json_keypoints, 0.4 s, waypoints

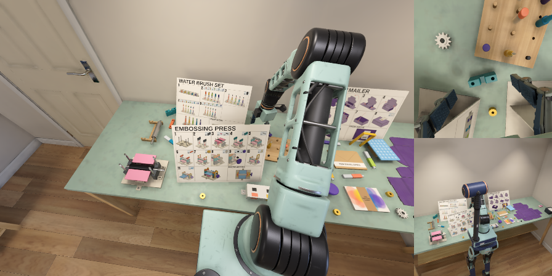R 578 -81 85, 0 -1 -100, -93 -35 0, 120. Base. Head 6 53. Camera -6 143 756, 60 6 -80, 11 -99 0
{"arm": {"points": [577.5, -80.3, 205.5, 643.2, -56.1, 85.4, 512.1, -105.8, 85.5]}, "base": [0.0, 0.0, 0.000], "head": [0.106, 0.926]}

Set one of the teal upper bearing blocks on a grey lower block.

{"arm": {"points": [576.4, -79.0, 201.3, 642.6, -54.9, 81.5, 511.6, -104.8, 81.1]}, "base": [0.0, 0.2, 0.000]}
